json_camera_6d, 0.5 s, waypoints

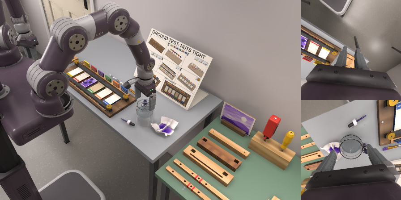R -26 8 1282, -3 74 67, -63 -54 56, 94. L -634 -233 1461, -1 74 67, -94 -23 24, 26. Base. Camera 1828, 2 -74 -68
{"right": {"position": [-0.026, 0.008, 1.282], "rotation": [-0.779, 0.407, -0.477, -0.627, -0.537, 0.565], "gripper": 0.094}, "left": {"position": [-0.634, -0.233, 1.461], "rotation": [-0.330, 0.634, -0.700, -0.944, -0.230, 0.237], "gripper": 0.026}, "base": [0.000, 0.000, 0.000]}

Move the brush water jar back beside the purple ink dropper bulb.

{"right": {"position": [-0.027, 0.027, 1.301], "rotation": [-0.779, 0.406, -0.477, -0.626, -0.538, 0.565], "gripper": 0.094}, "left": {"position": [-0.635, -0.233, 1.461], "rotation": [-0.330, 0.634, -0.700, -0.944, -0.230, 0.237], "gripper": 0.026}, "base": [0.000, 0.000, 0.000]}
